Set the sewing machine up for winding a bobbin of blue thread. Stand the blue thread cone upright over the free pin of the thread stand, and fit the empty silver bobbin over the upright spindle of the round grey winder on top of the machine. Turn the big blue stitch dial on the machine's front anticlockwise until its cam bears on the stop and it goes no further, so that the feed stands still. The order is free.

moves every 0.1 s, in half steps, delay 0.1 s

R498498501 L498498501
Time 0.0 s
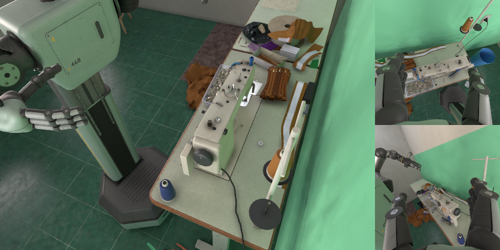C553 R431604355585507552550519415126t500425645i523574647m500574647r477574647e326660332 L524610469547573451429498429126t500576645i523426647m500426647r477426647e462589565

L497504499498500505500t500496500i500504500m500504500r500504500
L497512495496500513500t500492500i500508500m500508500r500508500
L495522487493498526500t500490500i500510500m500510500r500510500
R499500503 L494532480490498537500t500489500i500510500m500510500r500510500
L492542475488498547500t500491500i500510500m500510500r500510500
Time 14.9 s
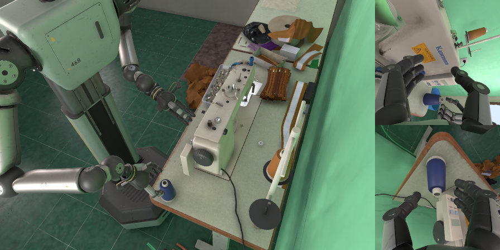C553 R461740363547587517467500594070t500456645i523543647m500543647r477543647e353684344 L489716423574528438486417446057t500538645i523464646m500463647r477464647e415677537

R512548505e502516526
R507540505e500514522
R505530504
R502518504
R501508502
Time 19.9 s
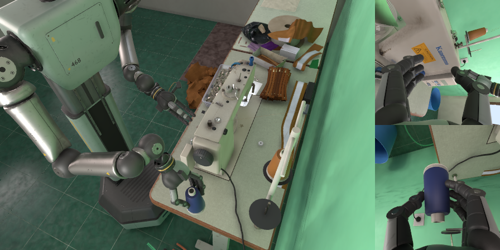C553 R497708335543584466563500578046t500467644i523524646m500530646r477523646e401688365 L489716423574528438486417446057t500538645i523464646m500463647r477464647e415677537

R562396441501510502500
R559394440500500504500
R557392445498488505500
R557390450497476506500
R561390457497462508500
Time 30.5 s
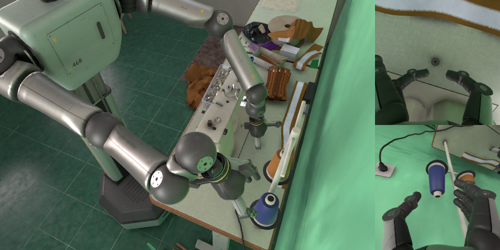C553 R531658314550587499502500600068t500456645i523541647m500542646r477542647e441638354 L568760422518598500482503402031t500525629i523397629m500476631r477397629e523642470

L498498501
L504508503
L508520507
L510526506
L509526504
L504524503
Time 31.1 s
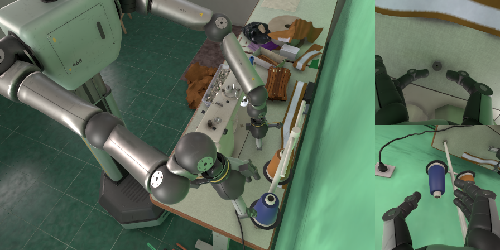C553 R531658314550587499502500600068t500456645i523541647m500542646r477542647e441638354 L571765422518598500482503402031t500525629i523397629m500476631r477397629e521646466

L499518503
L496512502500500500500
L496508502
hold
L496502502
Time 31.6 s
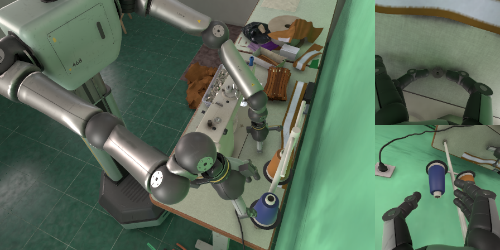C553 R531658314550587499502500600068t500456645i523541647m500542646r477542647e441638354 L571769423518598500482503402031t500525628i523397629m500476631r477397629e519649464

hold
Lt500501501
hold
L497498504t500501502
L500496504
L500496504t500501502
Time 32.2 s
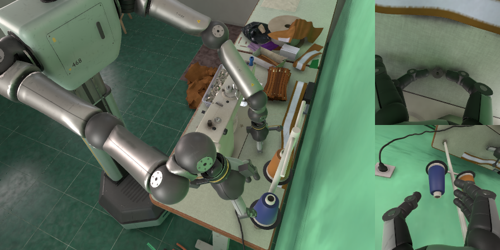C553 R531658314550587499502500600068t500456645i523541647m500542646r477542647e441638353 L572769423518598500482503402031t500525629i523397629m500476631r477397629e519649464

hold
Lt500501501
hold
Lt500499501m500502500
Lt500495500m500505500
L496500502m500505500
Lm500505500
Lt500497500m500505500
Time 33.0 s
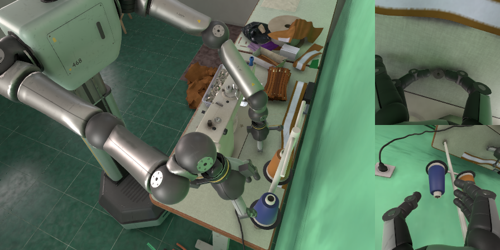C553 R531658314550587499502500600068t500456645i523541647m500542646r477542647e441638354 L572769423518598500482503402024t500522629i523397629m500481631r477397629e519649464

Lm500505500
Lt500497500m500505500
Lt500499500m500502500
Lt500500499i500501501m500503498r500501501
Lt500498498i500505504m500506496r500504504
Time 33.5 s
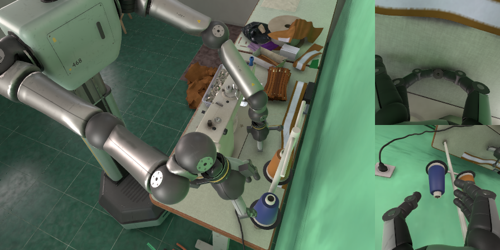C553 R531658314550587499502500600068t500456645i523541647m500542646r477542647e441638354 L572769423518598500482503402017t500520629i523397629m500485631r477397629e519649464

Lt500497498i500506505m500508495r500506505
Li500506505r500506505
Lt500495499i500506505m500507498r500506505
Li500506505r500506505
L496496500i500507505r500506505
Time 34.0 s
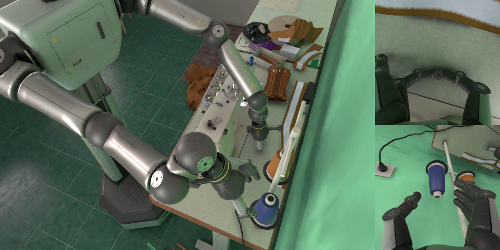C553 R531658314550587499502500600068t500456645i523541647m500542646r477542647e441638354 L572769424518598500482504402015t500519628i523404635m500487630r477401632e519649464

L496492500t500495498i500507505m500508496r500506505
L497488499
L498482501i500505503r500507505
L498480501i500503502r500507505
L498480501
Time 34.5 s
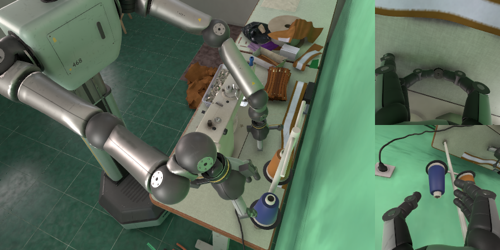C553 R531658314550587499502500600068t500456645i523541647m500542646r477542647e441638354 L572767423518598500482503402015t500519628i523413641m500486630r477408638e520647466

L496486502t500497499i500502501m500506498r500505503
L496492502t500498500i500498499m500504499r500502501
Lt500498499i500496497r500499499
Lm500504498r500499499
L498494501i500495496
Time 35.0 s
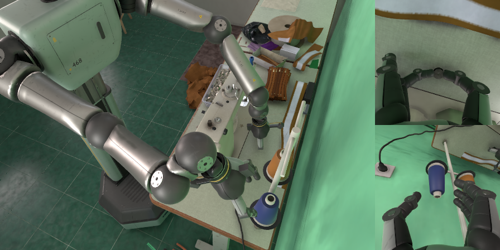C553 R531658314550587499502500600068t500456645i523541647m500542646r477542647e441638354 L572765423518598500482503402016t500519629i523412640m500486631r477412640e521646467

L498478501
L496460502502504499500
L496446497502524499500
L495436494504550500500
L490420489504568500500t500497499i500494496
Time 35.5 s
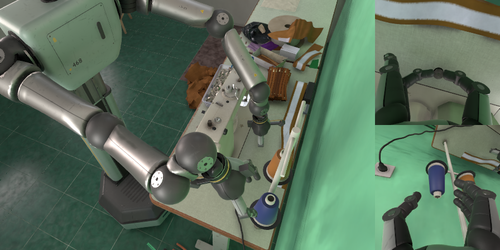C553 R531658314550587499502500600068t500456645i523541647m500542646r477542647e441638354 L572756423518598499470504405016t500519629i523412640m500486631r477412640e525637472

L483406489504574500500i500495496m500505497r500502501
R494496501 L477392490503568501500t500496499i500497498m500506497r500503502
L469382492501556502500t500496498i500501500m500507496r500505503
L461374495498540501500t500495497i500505503m500508496r500505503
L454376499498524501500i500504503
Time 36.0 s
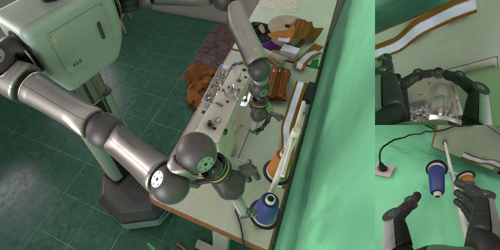C553 R531658314550587499502500600068t500456645i523541647m500542646r477542647e441638353 L566729419515598490421506439015t500519629i523409638m500486630r477415642e529616485

L444378504498514501500i500506504r500503501
L433388510499510498500t500495498r500502501
L422394516496500497500i500501500r500502501
L415406524496484500500i500499499r500503501
L412424534492460502500i500500499e488474547
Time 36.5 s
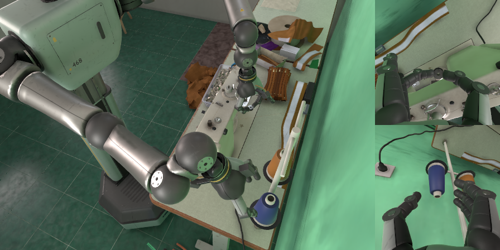C553 R531658314550587499502500600068t500456645i523541647m500542646r477542647e441638353 L548698421515598486416505446015t500519628i523415642m500486630r477419644e527603501

L417446543488436506500i500503502e487484545
L435472548487420514500i500505502e488494542
L454490551487412518500
L472506555493414517500
L483514558499424512500i500504501e492496520
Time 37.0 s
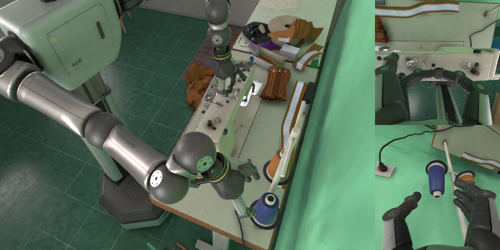C553 R531658314550587499502500600068t500456645i523541647m500542646r477542647e441638353 L530689434515598486467492406015t500519628i523419644m500486630r477422645e523602514

L494520557508456503500e496490505
L501520554516486496500
L502518544518502495500
L503510528513508495500e503492485
L501502515
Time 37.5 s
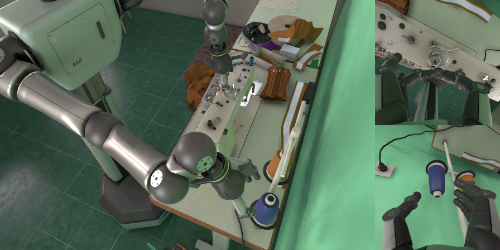C553 R531658314550587499502500600068t500456645i523541647m500542646r477542647e440638353 L530694448517599500492501400015t500519628i523423645m500486630r477422645e523600515

L497498504504502498500
hold
hold
hold
hold
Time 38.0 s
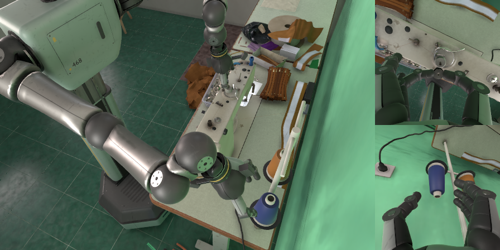C553 R531658314550587499502500600068t500456645i523541647m500542646r477542647e441638353 L530695449518598502491504401015t500519628i523423645m500486630r477422645e523600514

hold
L497500499
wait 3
L503502496
L511508494
L511512494
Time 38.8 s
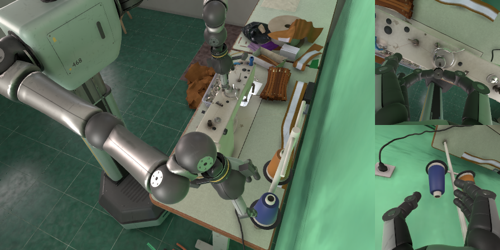C553 R531658314550587499502500600068t500456645i523541647m500542646r477542647e441638353 L531696448518598502490504401015t500519628i523423645m500486630r477422645e523600513

L505512497
L501508497
L499506498
hold
L496502500
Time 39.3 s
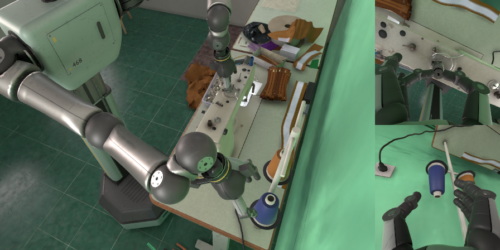C553 R531658314550587499502500600068t500456645i523541647m500542646r477542647e441638353 L533698447518598502490504401015t500519628i523423645m500486630r477422645e524601512

L493502499t500496499m500507497r500501500
Lm500506497
Lm500507497
Lt500495498m500508496
Lr500499500
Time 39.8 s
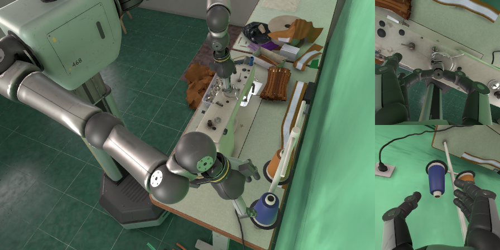C553 R531658314550587499502500600068t500456645i523541647m500542646r477542647e441638353 L533699447518598502491504401015t500519628i523423645m500486630r477423645e524601512

L496502502
hold
L498500501
L498502501
hold
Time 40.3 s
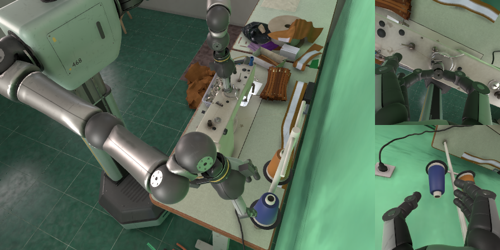C553 R531658314550587499502500600068t500456645i523541647m500542646r477542647e441638353 L533699447518598502490504401015t500519628i523423645m500486630r477422645e524601512

L496506500
L496508500
L496508502
hold
hold
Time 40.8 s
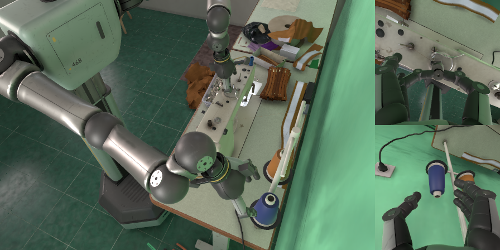C553 R531658314550587499502500600068t500456645i523541647m500542646r477542647e440638353 L533699447518598502490504401014t500518628i523423645m500487629r477422645e524602512

L497498504
L497494504
L497494504
Lt500496499m500507498
Lt500497499m500506498
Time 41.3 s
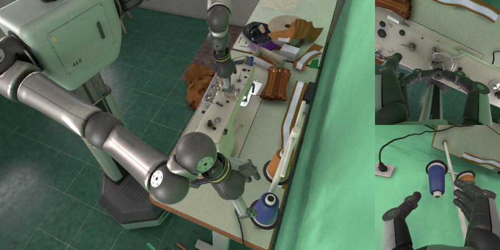C553 R531658314550587499502500600068t500456645i523541647m500542646r477542647e441638353 L533699448518598502490504401015t500519628i523423645m500486630r477422645e523601513

Lt500498499i500497499m500504499r500498499
Li500494498r500495498
Li500492497r500493497
Li500493497r500493497
hold
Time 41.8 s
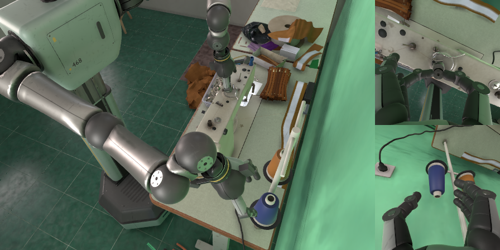C553 R531658314550587499502500600068t500456645i523541647m500542646r477542647e441638353 L533699448518598502490504401015t500519628i523416642m500486631r477417643e524601513

L497500499i500497498r500497498
L498500501
L498500501
L497500499m500505498r500499499
L495500498t500498500
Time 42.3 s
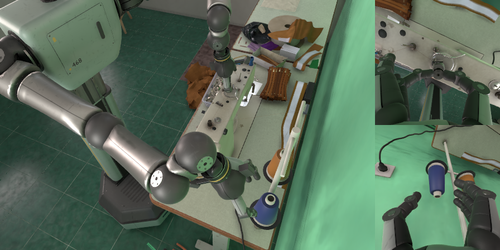C553 R531658314550587499502500600068t500456645i523541647m500542646r477542647e441638353 L533699448518598502490504401015t500519628i523412640m500486631r477413641e524601513

L496500500i500501500
Lt500497499i500502501m500506497r500502501
L497500499i500505503m500507497r500505503
L499500498t500496498i500505503r500506503
L498500501t500495498i500506503m500508497r500506503
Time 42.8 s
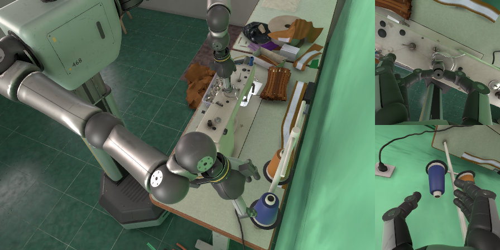C553 R531658314550587499502500600068t500456645i523541647m500542646r477542647e441638353 L533699448518598502491504401015t500519629i523415642m500486630r477415642e524602512

L496500500i500505502m500508496r500505502
Li500504502r500504502
L497502499
L497504499
L497504499
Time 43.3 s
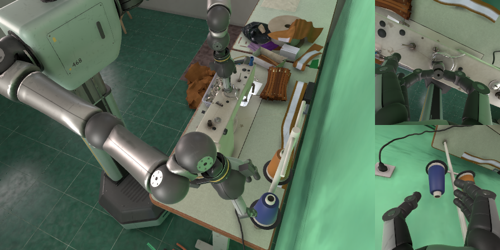C553 R531658314550587499502500600068t500456645i523541647m500542646r477542647e441638353 L533699448518598502491504401015t500519628i523421645m500487630r477422645e524602512

L498504501
hold
hold
L498500501
L498496501
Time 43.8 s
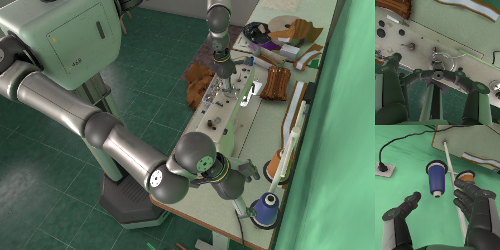C553 R531658314550587499502500600068t500456645i523541647m500542646r477542647e440638353 L533699448518598502490504401014t500519628i523422645m500487629r477422645e524602513

L500496500
hold
Lt500497499i500501500m500505499
L497498499t500498499i500498499m500503499r500497499
Li500494497r500494497
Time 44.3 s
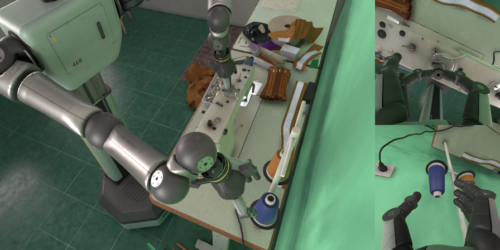C553 R531658314550587499502500600068t500456645i523541647m500542646r477542647e441638353 L533699448518598502490504401015t500519628i523422645m500486630r477422645e524602513

L496500500i500492496r500493497
L496504500i500493497r500494497
L497506499
Li500498499m500505498
Lt500497499i500501500m500506498r500501500
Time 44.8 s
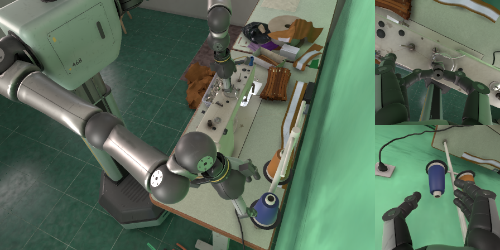C553 R531658314550587499502500600068t500456645i523541647m500542646r477542647e441638353 L533700448518598502491504401015t500519628i523413641m500486630r477414641e524602512

Li500502501m500507498r500503501
Lt500496499i500504502m500508497r500505502
Lt500497499m500506498
L496498500t500499500i500501500m500502500r500499500
L496496500t500501500i500498499m500499500r500497499
L498496501
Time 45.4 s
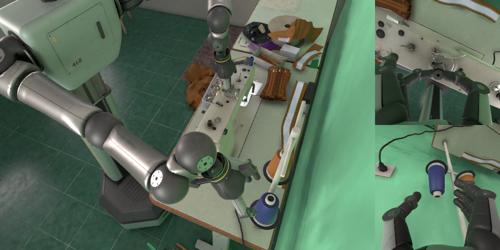C553 R531658314550587499502500600068t500456645i523541647m500542646r477542647e441638353 L533700448518598502490504401016t500519628i523417643m500485631r477417643e524602512

Lt500501500m500499500
Lt500501500m500499500
Lt500504500m500497500
Lt500506500i500494496m500494499r500494496
Li500489493m500494500r500488492
